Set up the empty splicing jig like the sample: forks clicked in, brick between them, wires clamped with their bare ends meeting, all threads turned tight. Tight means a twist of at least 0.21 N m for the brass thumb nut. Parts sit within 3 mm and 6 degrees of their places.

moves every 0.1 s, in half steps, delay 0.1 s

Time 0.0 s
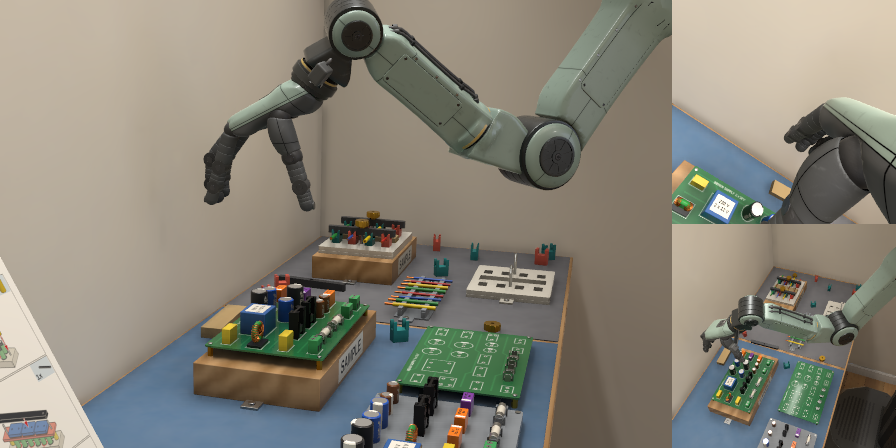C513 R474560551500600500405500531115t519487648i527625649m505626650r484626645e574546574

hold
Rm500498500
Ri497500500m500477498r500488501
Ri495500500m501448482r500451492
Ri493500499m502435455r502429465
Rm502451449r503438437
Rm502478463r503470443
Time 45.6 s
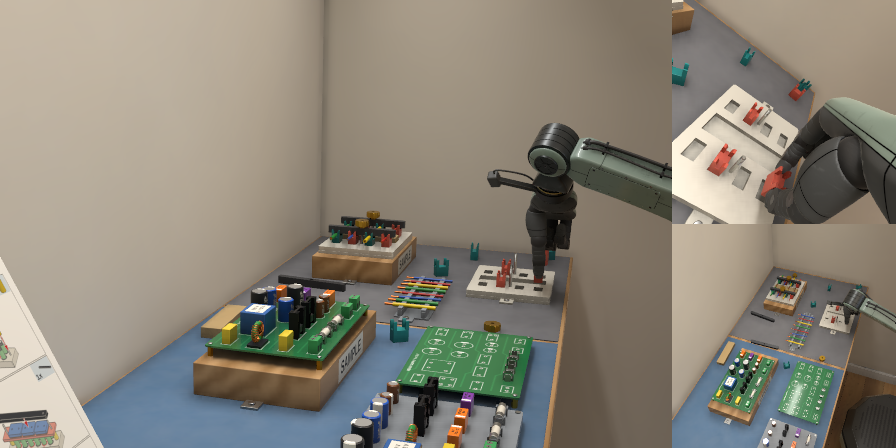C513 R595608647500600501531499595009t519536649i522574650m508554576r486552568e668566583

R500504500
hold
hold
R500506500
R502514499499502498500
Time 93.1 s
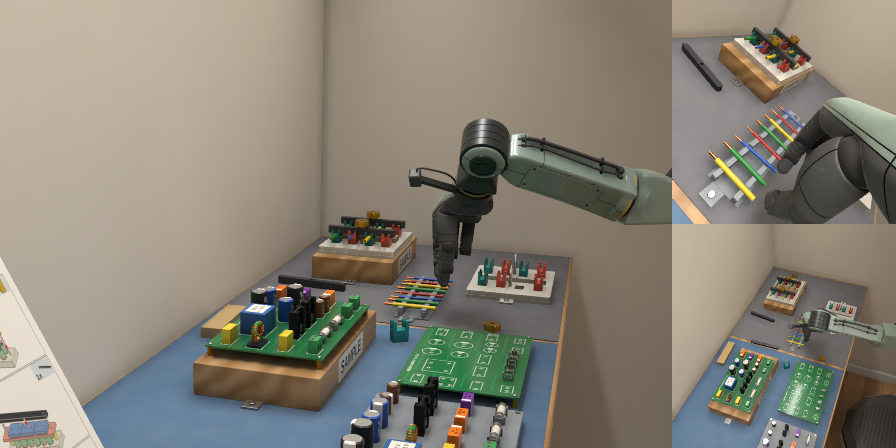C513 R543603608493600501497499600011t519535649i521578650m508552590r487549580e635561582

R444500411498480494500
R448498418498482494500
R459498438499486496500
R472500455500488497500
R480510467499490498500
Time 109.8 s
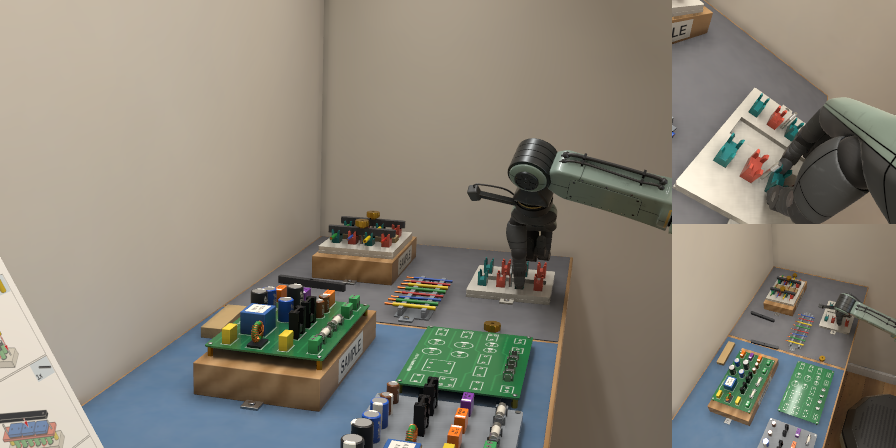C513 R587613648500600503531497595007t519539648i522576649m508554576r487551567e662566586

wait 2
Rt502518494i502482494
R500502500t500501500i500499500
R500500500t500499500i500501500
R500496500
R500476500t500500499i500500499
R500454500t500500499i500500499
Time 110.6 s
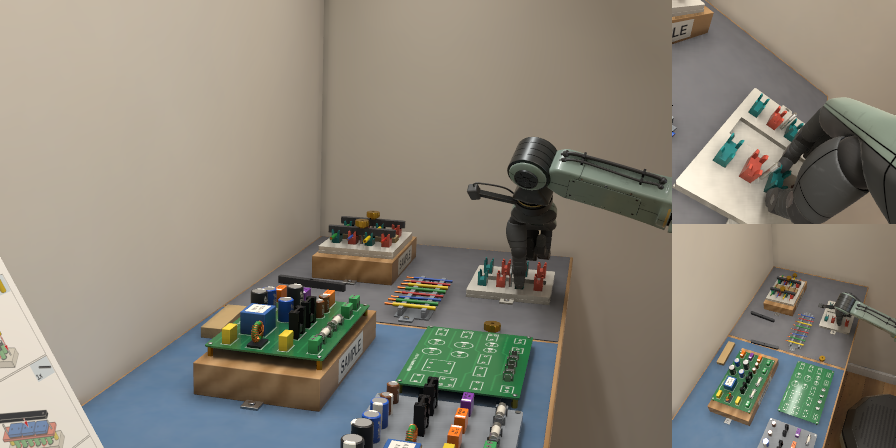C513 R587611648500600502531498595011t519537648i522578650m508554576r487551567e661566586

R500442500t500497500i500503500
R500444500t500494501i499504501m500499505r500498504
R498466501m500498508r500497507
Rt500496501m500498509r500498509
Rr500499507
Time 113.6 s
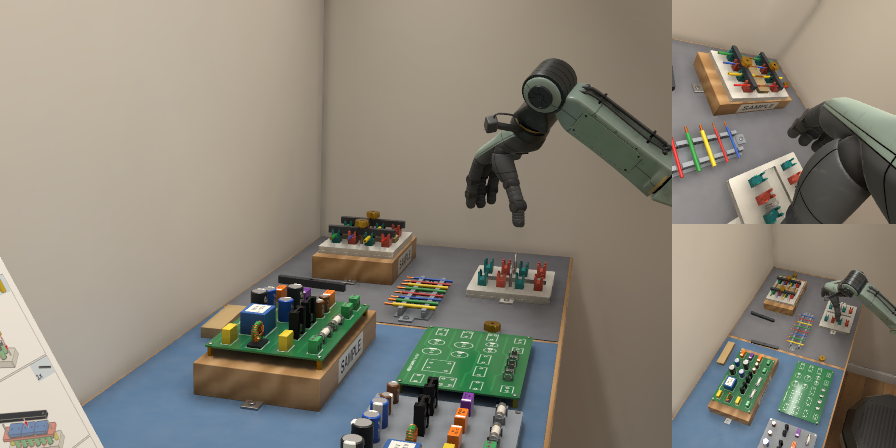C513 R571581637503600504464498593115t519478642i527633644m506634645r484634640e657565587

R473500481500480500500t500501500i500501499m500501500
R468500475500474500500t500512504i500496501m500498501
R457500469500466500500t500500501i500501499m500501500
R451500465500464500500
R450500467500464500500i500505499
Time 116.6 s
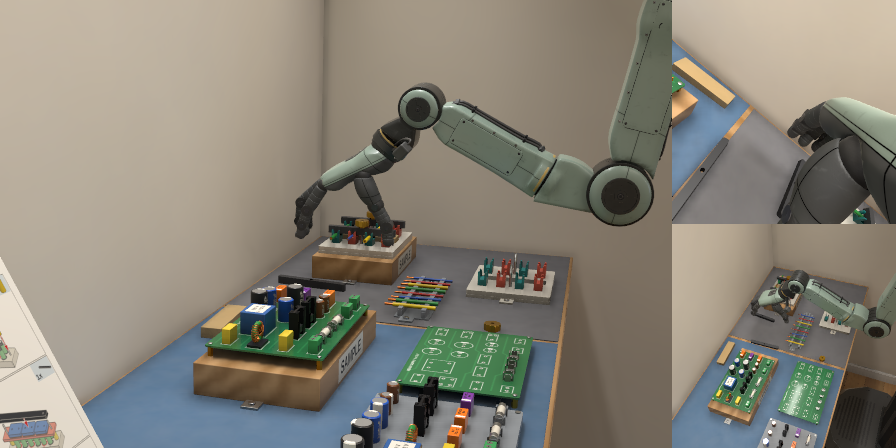C513 R504591628501600508404498527115t519479643i527634645m506634645r484634640e613564600

hold
hold
hold
hold
hold
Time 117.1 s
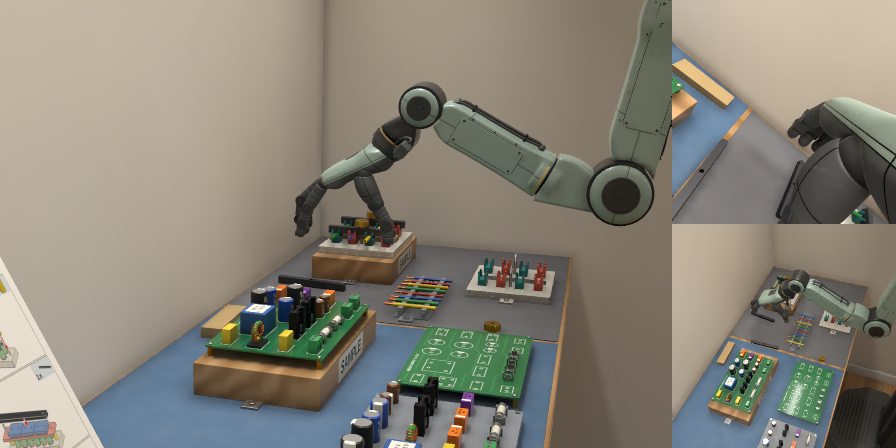C513 R505590627500600509404498527115t519479643i527634645m506634645r484634640e613564600

R502510499e500510500
R503524500e500526500
R503540500e502538499
R498550501e503542500
R497550500e502542499
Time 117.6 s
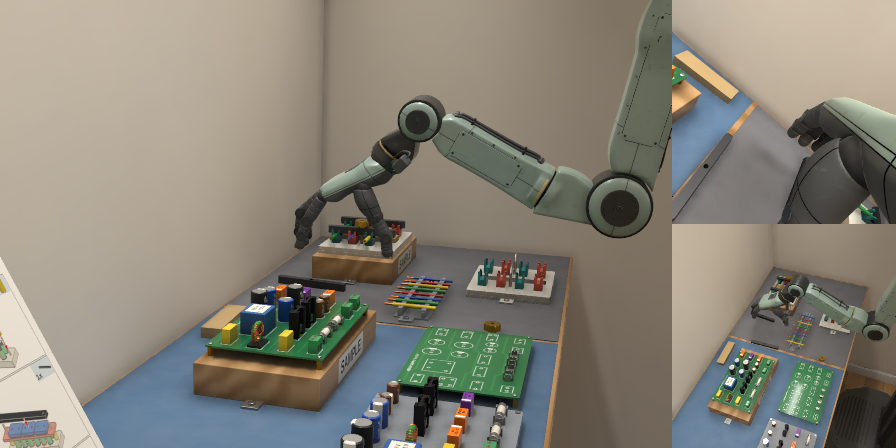C513 R505597627500600509404498527115t519479643i527634645m506634645r484634640e613569600

R500544500e500542500
R502534499e498542501
R502518499e496530501
hold
hold
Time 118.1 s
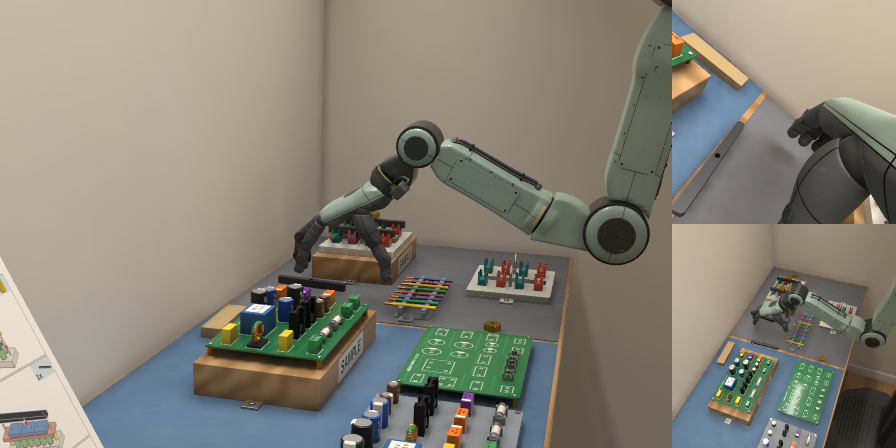C513 R505606627500600508404498527115t519479643i527634645m506634645r484634640e613580600

hold
hold
R499490498500492500500
R495480497500482500500
R485474492503474500500
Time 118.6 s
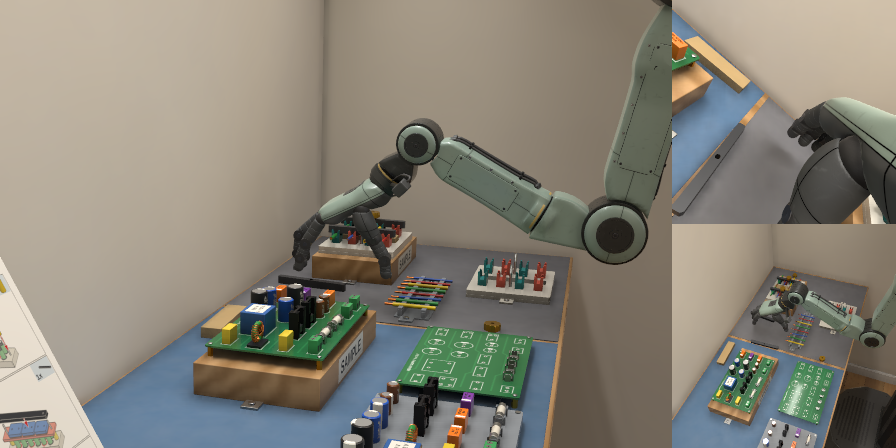C513 R504605627500600509403498523115t519479643i527634645m506634645r484634640e613580600

R478474484503470500500
R477484483502472499500
R478494484500478500500
R480498486500480500500
R478498484500478500500
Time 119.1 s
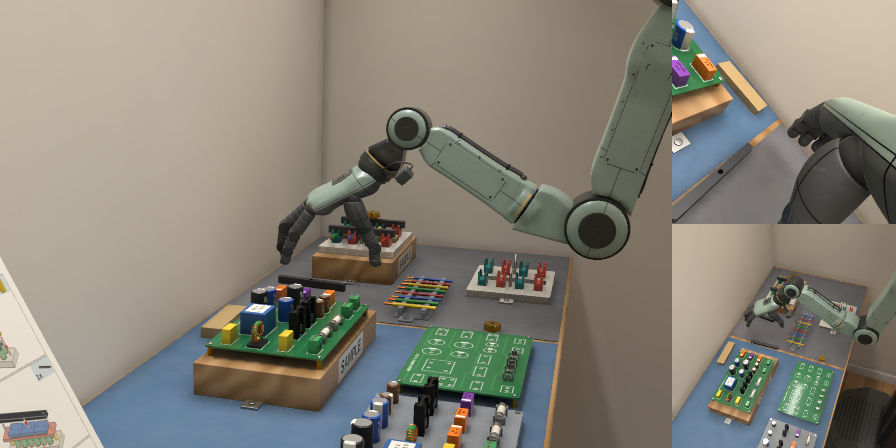C513 R498600623498599510400498496115t519479643i527634645m506634645r484634640e605578602

R472500480500474500500
R465502475500468500500
R461500473501464502500
R462500475501464502500
R464500473501464502500
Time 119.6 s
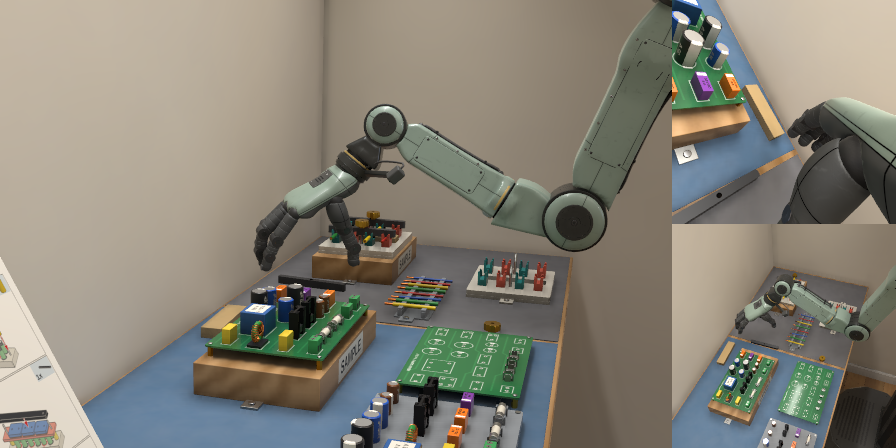C513 R488600616494599510406498466115t519479643i527634645m506634645r484634640e596575605

R464500473501466502500
R462500472501466502500
R462500472501464502500
R462500475501464502500
R463500476498464501500
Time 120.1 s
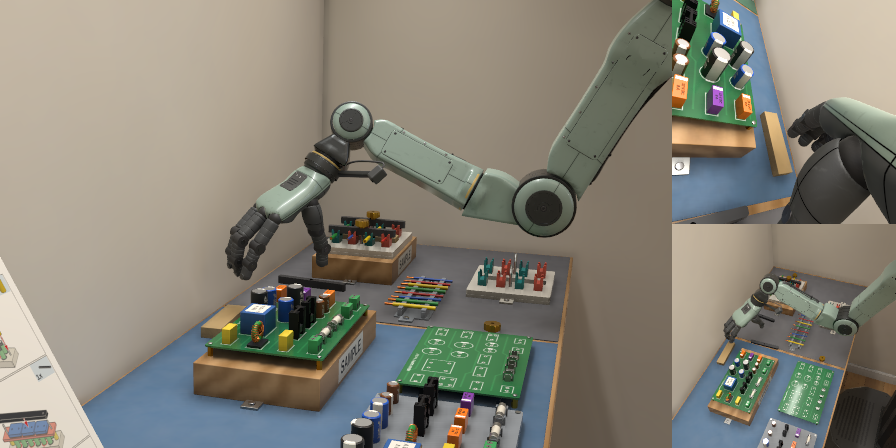C513 R479600609491599510421499438115t519479643i527634645m506634645r484634640e586571607

R462498475498464501500
R462498475500464503500
R464500473500464503500
R464500473501466502500
R464498473501466502500
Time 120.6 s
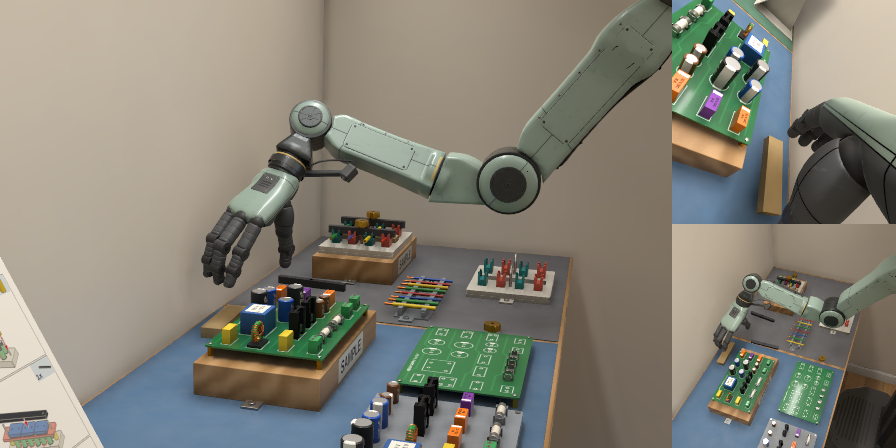C513 R468601602486599506447498415115t519479643i527634645m506634645r484634640e571562609

R466500476500468503500
R474500483500476503500
R482500489500484503500
R484500488498484501500
R484502488500484500500
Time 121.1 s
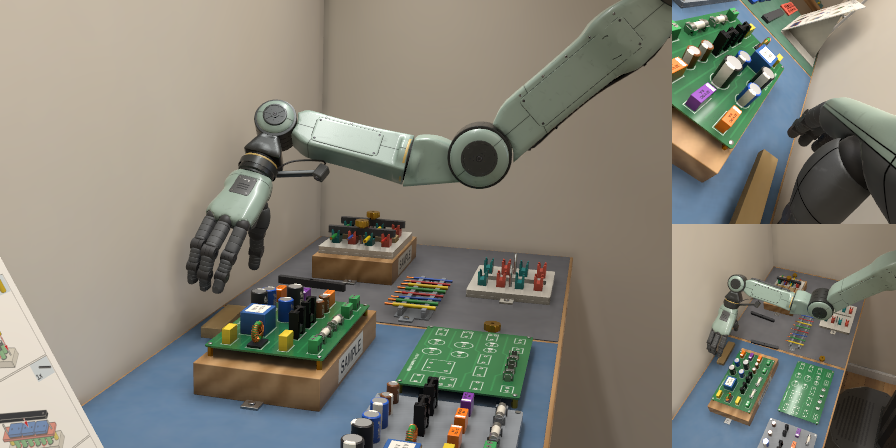C513 R460601596484599502471497404115t519479643i527634645m506634645r484634640e557550610

R488512492501488502500
R495524497500494500500
R498538501500498500500
R501546502
R503532500
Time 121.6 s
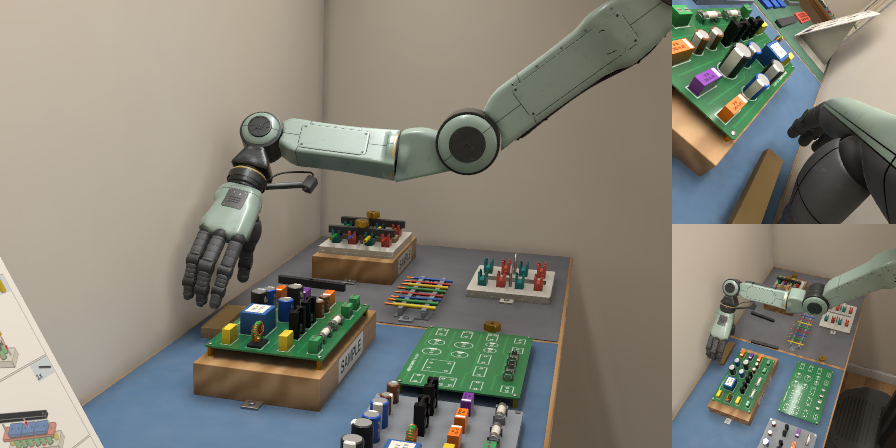C513 R458607595484599502478498403115t519479643i527634645m506634645r484634640e554547610

R500510500
hold
hold
R499514498
R497528497
R497532497
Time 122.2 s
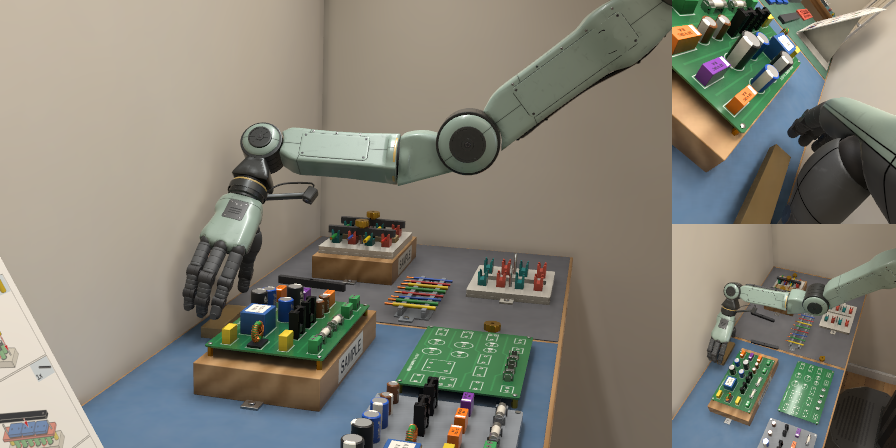C513 R458611595483599502477498403115t519479643i527634645m506634645r484634640e554547610

R498528501
R498516501
hold
hold
hold
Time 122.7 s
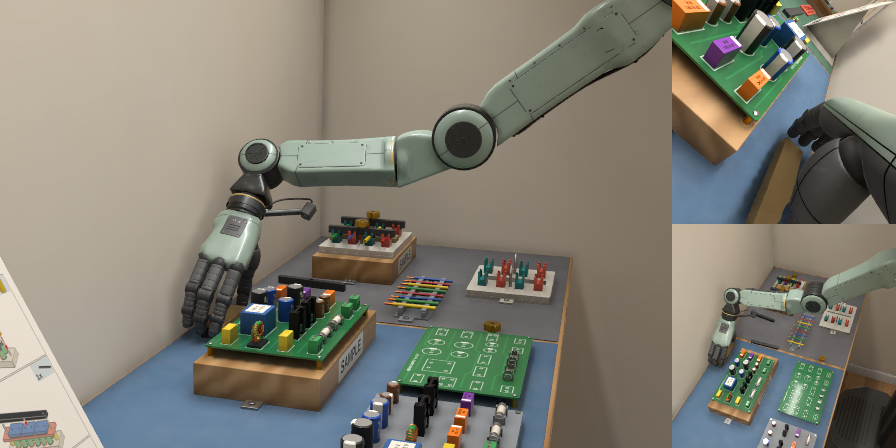C513 R458617594483599502477498403115t519479643i527634645m506634645r484634640e552545610

Rt500502501i500496502m500499501r500499501
Rt500505503i500493504m500496503r500496503
R501500502498500501500t500505503
Rt500505503i500493503m500495503r500495503
Rt500505502i500493502m500494502r500494503
Ri500498501m500494502r500494502
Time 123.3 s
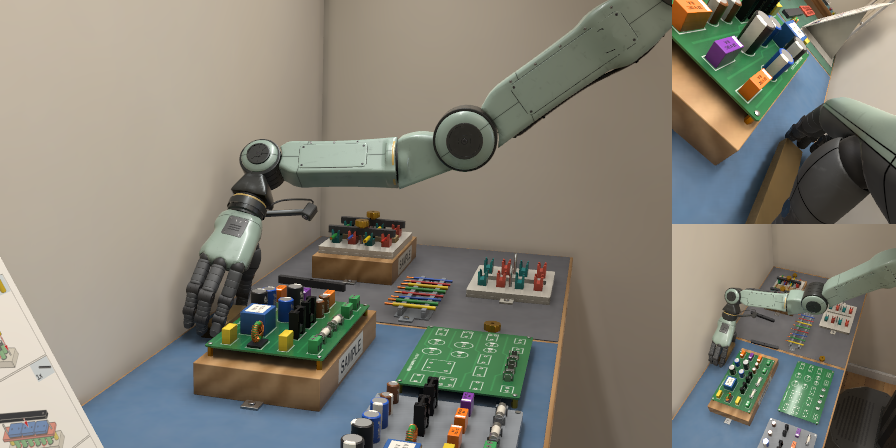C513 R458617595483599501477497403115t519484646i527627649m506629649r484630644e553545610

Rt501502501m500495501r500495501
Rt500503501i500501500m500501500r500496500
Rt500512503i500494501m500499500
Rt500523505i500489503m500496500
Rt500529505i499484504m500492501
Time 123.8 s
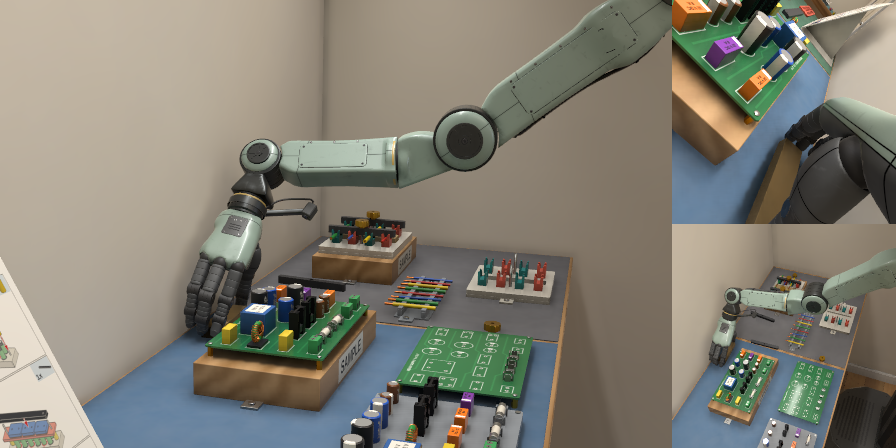C513 R458617595483599501477497403115t519487647i527626648m506627649r484622645e553545610

Rm500491501
Rt501529505i499480505m500487501r500499500
Rt501528505r500496500
hold
Ri500481505m500489501r499507499
R500502500i500486504r499511497
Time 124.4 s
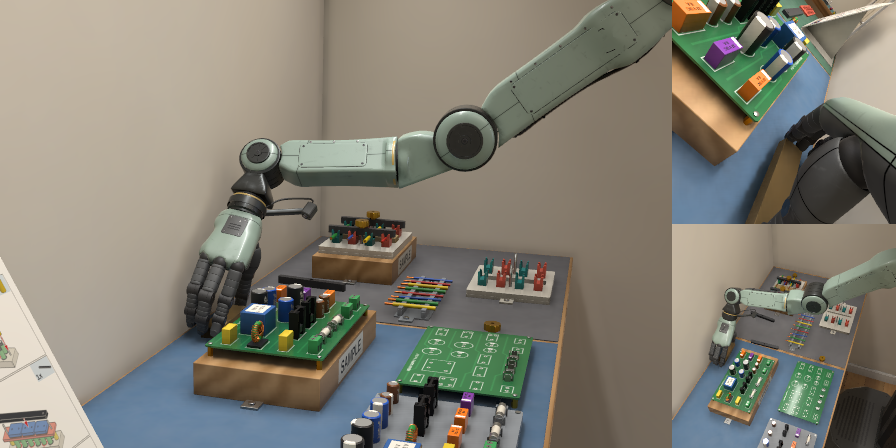C513 R458617595483599502477498403115t519487647i527626649m505625649r484619645e553545610

Rr499511497
Rr499509497
hold
hold
Ri500489503r500503500
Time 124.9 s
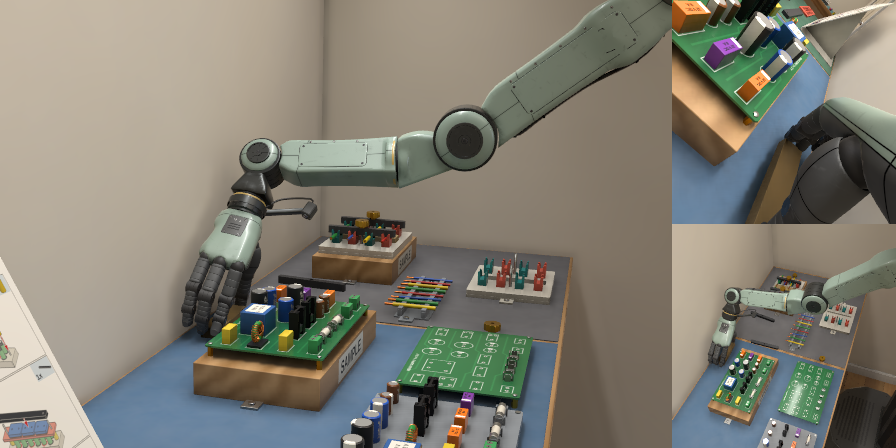C513 R458617595483599501477497403115t519487647i527626649m505626649r483635642e553545610

hold
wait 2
R500494500
R500486500502502499500
R500480500500506500500
R503474500501508502500
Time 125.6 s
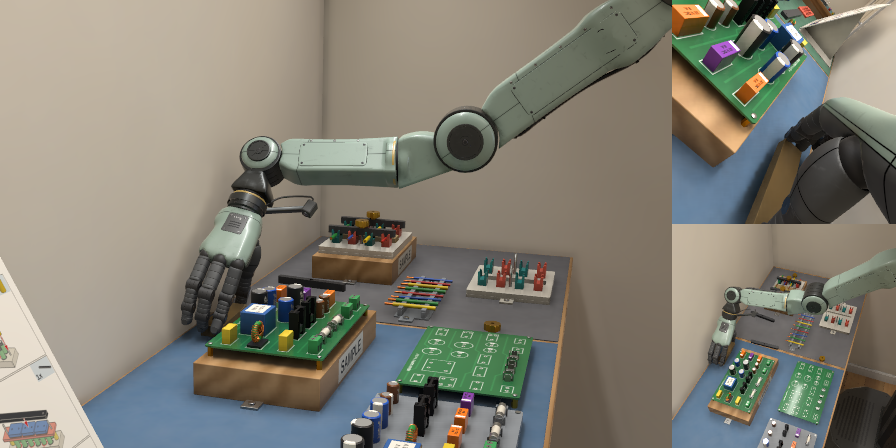C513 R458615595483599502476497403115t519487647i527626649m505625649r483637642e554547610

R507460508501514502500
R510446512500518500500
R521442524499522498500
R529444536500526500500
R540454550500528500500
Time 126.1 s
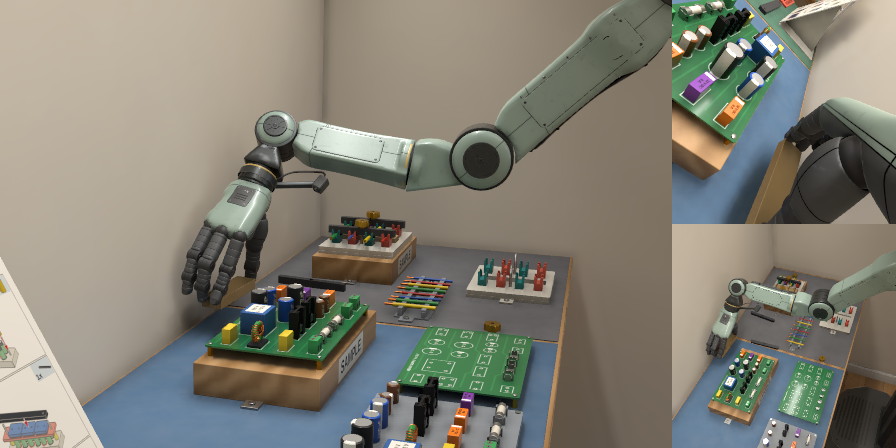C513 R461602599483598504460497408115t519487647i527626649m505625649r483637642e564556610

R552466563499532498500
R551478562499528498500
R542490551502522499500
R534500545502520499500
R533502541502518499500i500495501r500503499
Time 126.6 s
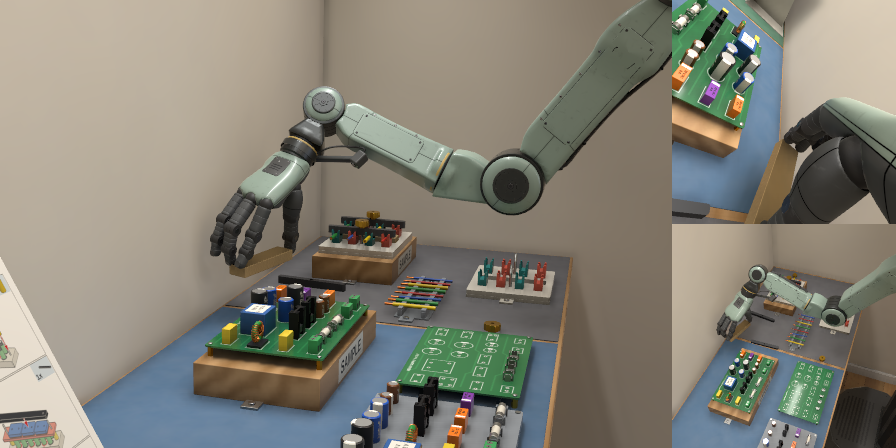C513 R474595614484598509438497421087t520509652i527613652m505617650r483637642e577565612

R542502551502522499500
R538502547500520497500i500501500r500503499
R518500524
R501500504500502500500
hold
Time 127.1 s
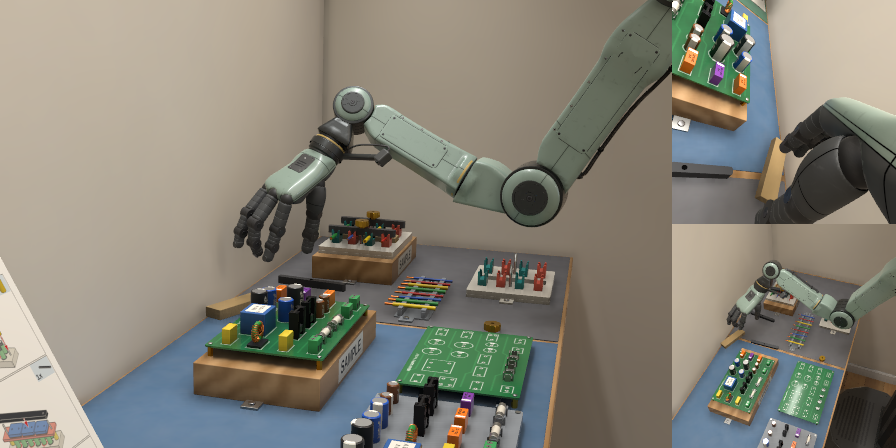C513 R482595624487599510428497431078t520516653i527610653m505615650r483640641e583568614

hold
hold
hold
Rt500497500i499502500m500494499r500499500
Rt500489499i497506498m500473492r500479505
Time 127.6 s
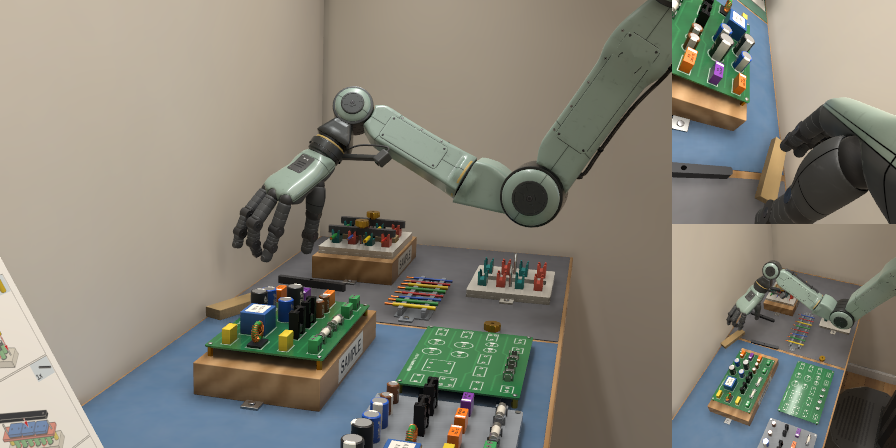C513 R482595624487599511427497431078t520516653i527611653m505615650r483640641e583568614

Rt500479497i495511497m501446469r501438495
Rt500475496i494513496m502447449r503415462
Rt500481496m502467454r504432440
Rm501489473r503469449
Rm501497491
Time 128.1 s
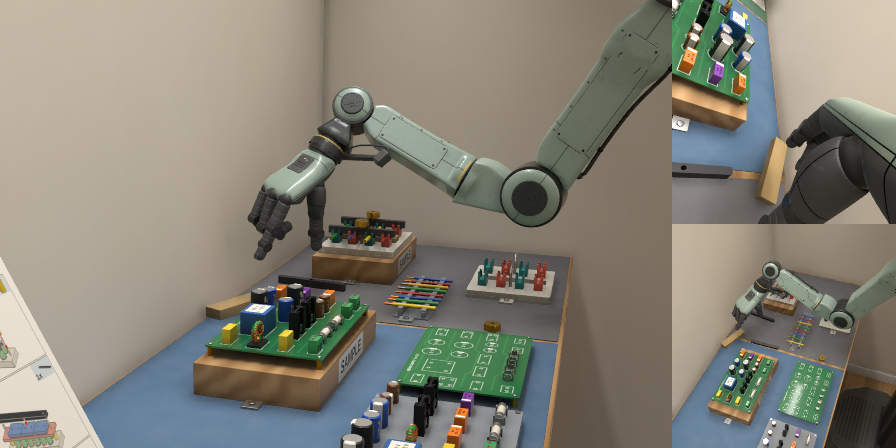C513 R481595624487599511427497431081t520489648i520624649m507554599r486550598e583568614

Rm500499493r501499492
Rt500502500i500499500r500500494
R500496500499504498500t500505501i500495501
R500490500496508498500t499508501i499492501r500501497
R497488503495516497500t499510501i499490501
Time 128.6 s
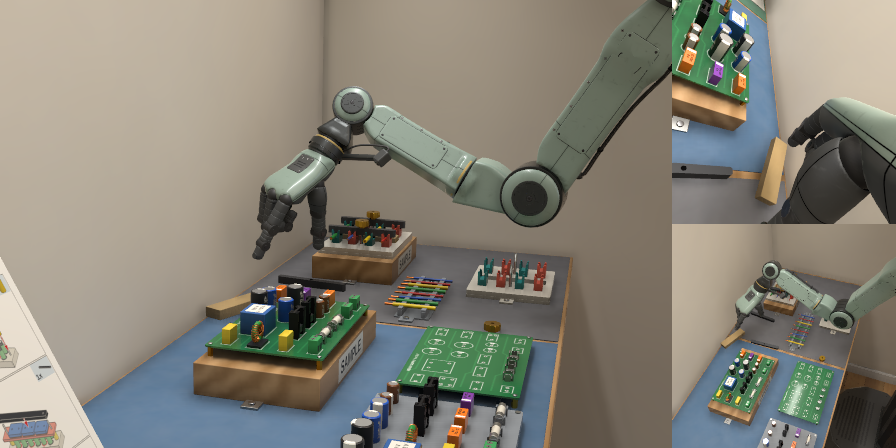C513 R481594623488599510426497433077t520491648i520621649m508552590r487548580e583568614

R493490504490524495500t500511500i500490500
R490494504486530493500t500511500i500490500
R488496505486532493500t500510500i500490500
R487498506488532495500t500510500i500490500
R488498505489528496500t500511500i500489500
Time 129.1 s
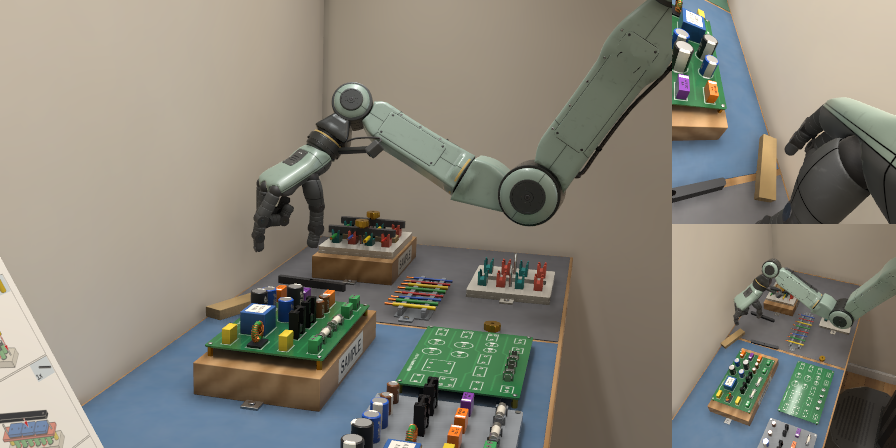C513 R479593624494600501411496454053t519507649i519605650m508552590r487548580e582568614

R493498504490522498500t500510500i500489500
R494500502492518499500t500509500i500489500
R493500504490520498500t500509500i500495500
R491500505487526498500t500502500i500495500
R490500506486530499500t500503500
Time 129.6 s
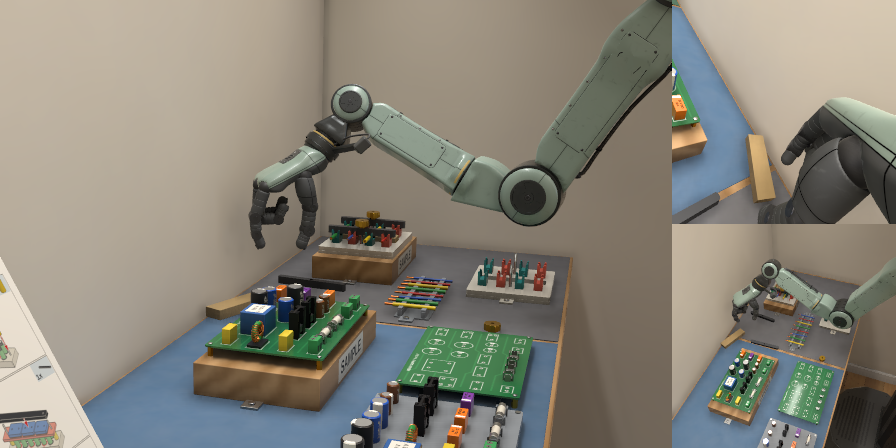C513 R477592625496600492403495475031t519521649i520591650m508552589r487548580e582568614

R490500506486532499500t500500499i500498500
R491500505486534502500t501509499i501491499m500500498r500500498
R490502504484534503500t500502500i500499500m500501500r499500500
R490502504484534503500t500505499i500494499
R491500505487532503500t499498500i499503500r500500501
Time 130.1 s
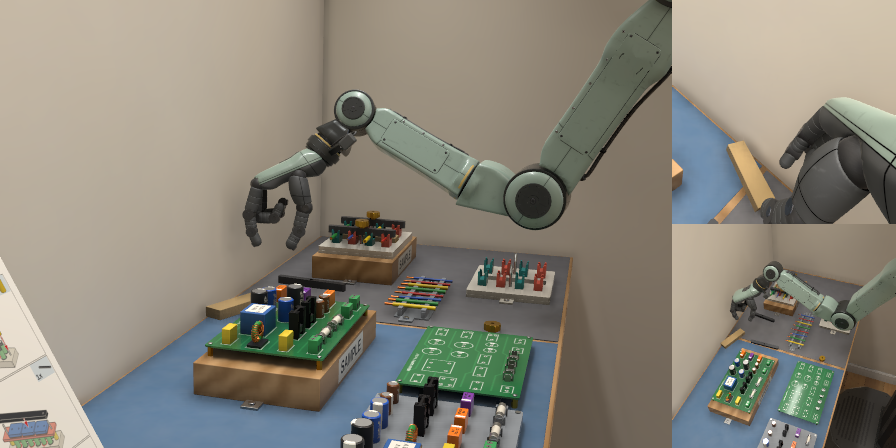C513 R474592626491597479401493508024t520526648i520586650m508552588r486548579e585570612

R493500504490526504500m500500501
R494500502493520504500
R496500501493518504500
R495502504491522505500
R493502504490528506500
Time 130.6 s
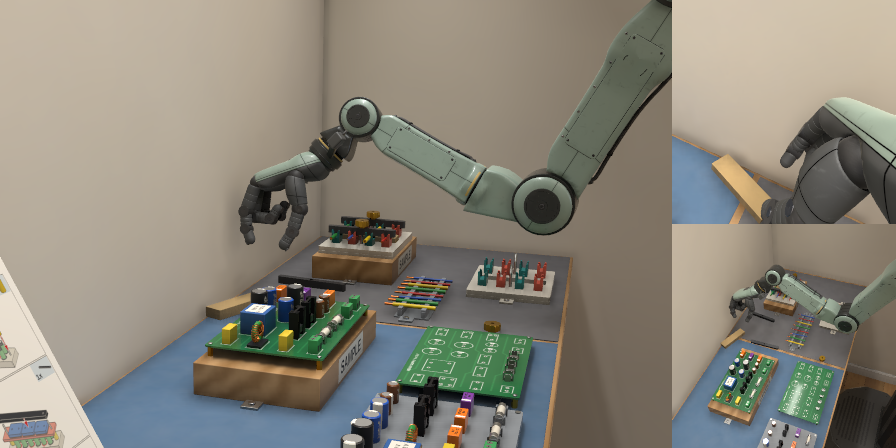C513 R472592627482595472405492532026t519525648i520587650m508553590r487549579e588572610

R493504504488530508500
R493506504487532509500
R494506502487532509500
R498510501491526508500
R500514500495518507500
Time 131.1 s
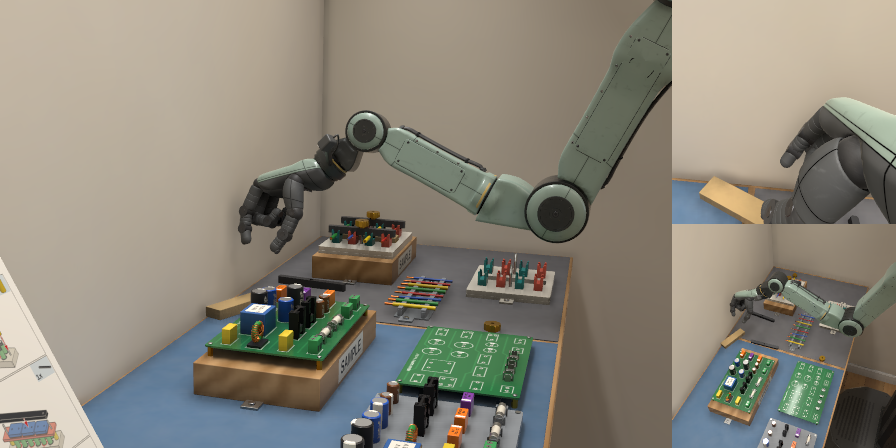C513 R469593627468590469418491556026t519525648i520588650m508553590r487549579e592574607

R500536500497510503500
R500560500
R500570500
R500568500
R502544499
